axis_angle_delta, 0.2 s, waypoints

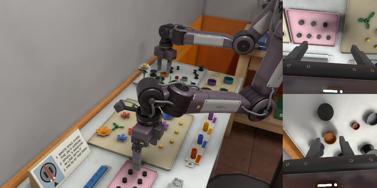R 579 -187 40, 0 0 -100, -96 28 0, 47. L 380 482 91, 0 0 -100, 0 -100 0, 110. Base. Camera 149 1059 662, 35 -79 -51, -90 -43 5

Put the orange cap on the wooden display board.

right position: 0.0 0.0 -1.2; rotation: -0.41 -0.91 -0.08 0.2
left position: 0.0 0.0 0.0; rotation: 0.70 -0.71 0.03 0.1
